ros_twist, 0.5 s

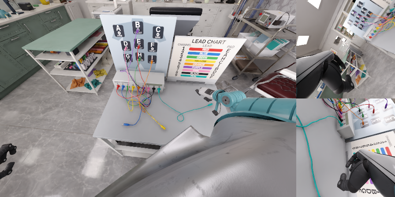R 267 -577 80, 14 -48 -87, 99 11 10, 13, tips 17 28 107, 17 67 107, 6 44 74. L 429 338 182, 55 -6 -83, -71 50 -50, 13, tips 18 -27 107, 17 -67 108, 7 -43 74. Base. Head -33 52. Camera 117 -41 597, 51 -34 -79, -55 -84 0

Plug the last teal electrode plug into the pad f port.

right_twist: {linear: {x: -0.105, y: -0.107, z: -0.056}, angular: {x: -0.07, y: 0.18, z: -0.57}}
right_gripper: {position: 0.013}
right_thumb: {thumb_x: 0.000, thumb_y: 0.000, thumb_z: 0.000}
right_index: {index_x: 0.000, index_y: 0.000, index_z: 0.000}
right_middle: {middle_x: 0.000, middle_y: 0.000, middle_z: 0.000}
left_twist: {linear: {x: 0.000, y: 0.000, z: 0.000}, angular: {x: 0.00, y: 0.00, z: 0.00}}
left_gripper: {position: 0.012}
left_thumb: {thumb_x: 0.000, thumb_y: 0.000, thumb_z: 0.000}
left_index: {index_x: 0.000, index_y: 0.000, index_z: 0.000}
left_middle: {middle_x: 0.000, middle_y: 0.000, middle_z: 0.000}
cmd_vel: {linear: {x: 0.000, y: 0.000}, angular: {z: 0.000}}
head: {pan: 0.00, tilt: 0.00}
